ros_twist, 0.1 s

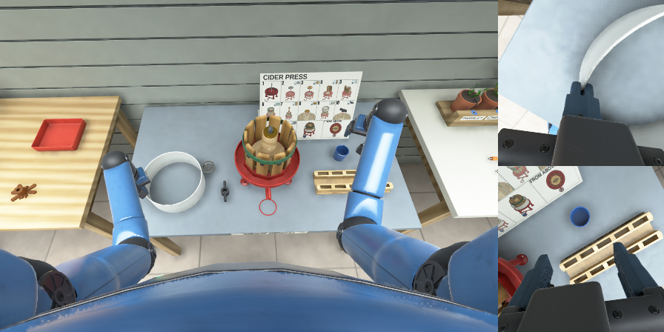R 574 -401 268, 35 -14 -93, -37 -93 0, 80. L 470 392 83, 0 0 -100, 50 -87 0, 3. Base. Camera 95 -2 949, 48 -2 -88, -3 -100 0

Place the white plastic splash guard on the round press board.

right_twist: {linear: {x: 0.000, y: 0.000, z: 0.000}, angular: {x: 0.00, y: 0.00, z: 0.00}}
right_gripper: {position: 0.080}
left_twist: {linear: {x: -0.008, y: 0.009, z: 0.070}, angular: {x: 0.00, y: 0.00, z: 0.00}}
left_gripper: {position: 0.000}
cmd_vel: {linear: {x: 0.000, y: 0.000}, angular: {z: 0.00}}
